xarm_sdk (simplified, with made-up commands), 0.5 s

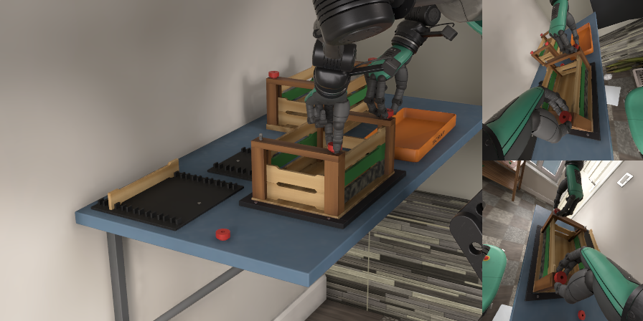R 351 -128 157, -1 0 -100, 43 90 0, 18, tips 15 31 123, 24 63 124, 6 64 124, -10 42 56, -22 42 51. L 353 123 160, 0 1 -100, -53 85 1, 18, tips 17 -31 123, 24 -64 125, 6 -65 124, -10 -42 56, -22 -41 51. Base. Camera -285 1435 667, 51 -79 -35, -84 -54 -3
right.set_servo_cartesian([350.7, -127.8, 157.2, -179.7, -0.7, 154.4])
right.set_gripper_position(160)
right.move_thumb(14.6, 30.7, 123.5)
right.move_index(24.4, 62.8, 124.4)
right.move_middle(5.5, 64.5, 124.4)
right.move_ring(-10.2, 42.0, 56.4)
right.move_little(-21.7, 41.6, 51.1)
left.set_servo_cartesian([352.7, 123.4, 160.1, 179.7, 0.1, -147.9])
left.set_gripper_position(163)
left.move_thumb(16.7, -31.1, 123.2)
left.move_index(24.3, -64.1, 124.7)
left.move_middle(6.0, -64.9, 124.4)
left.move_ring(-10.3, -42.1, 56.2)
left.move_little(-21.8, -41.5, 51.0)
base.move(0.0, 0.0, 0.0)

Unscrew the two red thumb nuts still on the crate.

right.set_servo_cartesian([351.0, -127.0, 157.4, -179.9, -0.9, 192.5])
right.set_gripper_position(29)
right.move_thumb(17.3, 50.6, 116.1)
right.move_index(22.6, 53.7, 121.4)
right.move_middle(5.6, 55.4, 121.1)
right.move_ring(-10.5, 42.2, 56.2)
right.move_little(-21.0, 40.9, 51.7)
left.set_servo_cartesian([354.0, 123.5, 159.2, 180.3, 0.7, -109.4])
left.set_gripper_position(34)
left.move_thumb(15.7, -49.4, 117.1)
left.move_index(22.3, -54.3, 121.7)
left.move_middle(6.0, -55.0, 121.5)
left.move_ring(-10.6, -42.4, 56.0)
left.move_little(-21.4, -41.5, 50.9)
base.move(-0.1, 0.1, 0.0)
